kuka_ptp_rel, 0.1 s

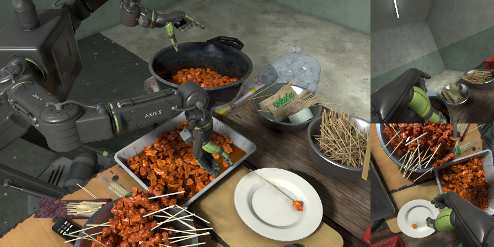R joints 105 47 -105 75 90 -75 -141, 628 -364 222, 79 -16 -59, -58 12 -81, 41, tips 15 37 124, 21 95 125, 4 91 125, -13 95 122, -28 104 102. L joints 117 37 -105 128 37 -94 120, 517 126 340, 60 -5 -80, -75 -39 -54, 72, tips 15 13 123, 15 -106 124, 6 -43 74, -10 -40 66, -22 -40 59. Torso joints 233. Camera 553 -959 906, -4 74 -67, 100 4 -2

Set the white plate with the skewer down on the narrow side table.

R: PTP_REL {A1 0.10, A2 -0.02, A3 0.07, A4 0.13, A5 0.00, A6 -0.15, A7 0.14}
R: GRIP(41.7)
L: GRIP(72.3)
